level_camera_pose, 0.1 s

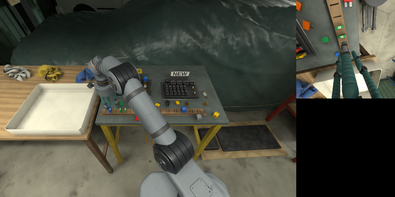R -226 681 533, 0 100 -1, 51 -1 -86, 44. Base. Head 0 49. Camera 755, 0 75 66, 100 0 0
R444670383500600499551499414044 B500500500 E500500

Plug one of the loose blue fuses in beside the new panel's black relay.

R443671384500600500551500414044
